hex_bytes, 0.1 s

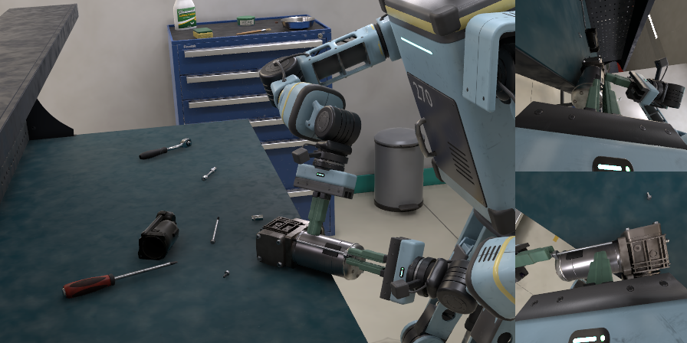R 79 612 1330, -27 90 -34, -81 -2 58, 0. L 148 632 1241, -81 -1 59, 22 -93 28, 7. Base. Camera 697, -2 34 94, 100 5 0

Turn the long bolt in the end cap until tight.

800800800800800800FFF80380C8098117EBAAEFFF800800800
